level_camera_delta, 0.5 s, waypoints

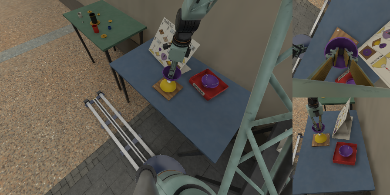R 175 595 515, 0 100 0, 36 0 93, 24. Camera 758, 0 88 48, 100 0 0

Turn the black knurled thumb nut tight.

R500500499501595500476
